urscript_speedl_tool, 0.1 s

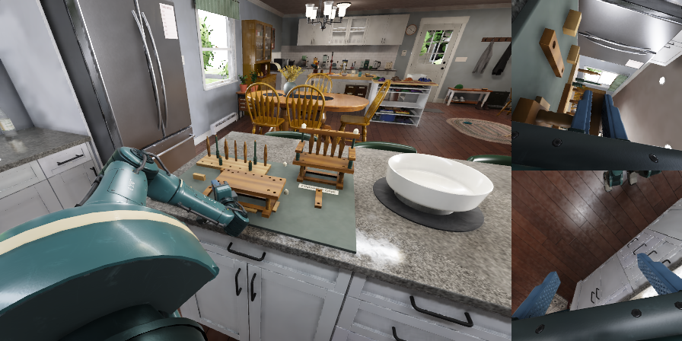R 449 116 -154, 0 100 0, -63 0 78, 110. L -146 426 655, -43 -1 90, -1 -100 -1, 15. Base. Head 51 29. Camera 523, 0 49 87, 100 0 0

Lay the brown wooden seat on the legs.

speedl(in_tool([0.000, 0.000, 0.000, 0.00, 0.00, 0.00]), a=5) # right
rq_move(0) # right
speedl(in_tool([0.000, -0.004, 0.000, 0.02, 0.00, 0.03]), a=5) # left
rq_move(185) # left
set_base([0.000, 0.000, 0.00])
set_head([0.00, 0.00])
